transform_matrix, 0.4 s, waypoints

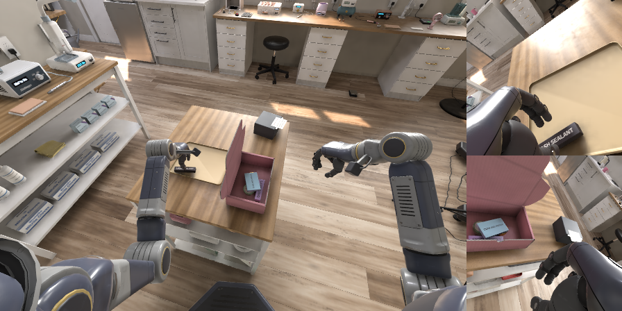R 492 -264 1004, 0 0 -100, 82 58 0, 24, tips 15 27 124, 24 66 126, 6 67 125, -10 40 66, -21 39 60. L 594 245 867, 0 0 -100, -100 -4 0, 32, tips 15 -23 125, 24 -71 125, 6 -70 125, -10 -40 66, -21 -39 60. Base. Head 4 50. Camera 111 5 1510, 64 5 -77, 7 -100 0
right matrix: -0.575 0.818 0.001 0.492 0.818 0.575 -0.002 -0.264 -0.002 -0.001 -1.000 1.004; gripper: 0.024; thumb: 0.015 0.027 0.124; index: 0.024 0.066 0.126; middle: 0.006 0.067 0.125; ring: -0.010 0.040 0.066; little: -0.021 0.039 0.060
left matrix: 0.044 -0.999 -0.002 0.594 -0.999 -0.044 0.001 0.245 -0.001 0.002 -1.000 0.867; gripper: 0.032; thumb: 0.015 -0.023 0.125; index: 0.024 -0.071 0.125; middle: 0.006 -0.070 0.125; ring: -0.010 -0.040 0.066; little: -0.021 -0.039 0.060
base: 0.000 0.000 0.000
head: 0.070 0.871

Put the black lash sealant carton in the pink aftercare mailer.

right matrix: -0.575 0.818 0.001 0.492 0.818 0.575 -0.002 -0.264 -0.003 0.000 -1.000 1.004; ring: -0.010 0.040 0.065
left matrix: 0.058 -0.998 -0.004 0.593 -0.998 -0.058 0.001 0.245 -0.001 0.004 -1.000 0.825; index: 0.023 -0.070 0.125; ring: -0.010 -0.040 0.067; little: -0.021 -0.039 0.059
head: 0.068 0.872
